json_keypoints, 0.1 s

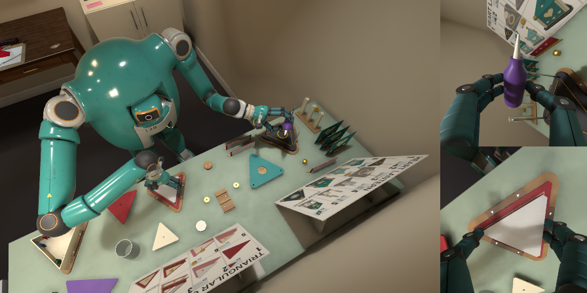R 310 -157 29, 2 0 -100, 75 66 1, 98, tips 0 -59 146, 12 55 147, -12 55 147. L 538 341 172, 84 49 -23, -10 -27 -96, 31, tips 0 26 145, 12 -22 147, -12 -22 147. Base. Camera 736 -227 886, -39 37 -85, 74 67 -5
{"right": {"points": [308.6, -157.7, 149.0, 266.2, -196.2, 28.3, 354.7, -118.7, 29.8], "thumb": [0.0, -59.4, 145.8], "index": [11.5, 55.1, 146.7], "middle": [-11.5, 55.4, 146.8]}, "left": {"points": [437.3, 281.4, 199.3, 535.4, 333.6, 147.3, 540.5, 347.5, 195.8], "thumb": [0.0, 25.8, 145.3], "index": [11.5, -21.8, 146.9], "middle": [-11.5, -22.2, 146.7]}, "base": [0.0, 0.0, 0.000]}

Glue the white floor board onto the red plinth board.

{"right": {"points": [309.3, -158.4, 147.1, 272.4, -192.2, 26.4, 350.0, -124.1, 27.7], "thumb": [0.0, -56.3, 146.2], "index": [11.5, 52.7, 147.4], "middle": [-11.5, 53.3, 147.1]}, "left": {"points": [437.2, 281.4, 199.4, 536.1, 335.6, 154.5, 539.7, 345.5, 188.9], "thumb": [0.0, 14.3, 142.4], "index": [11.5, -13.5, 144.3], "middle": [-11.5, -13.3, 144.7]}, "base": [-0.1, 0.1, 0.000]}
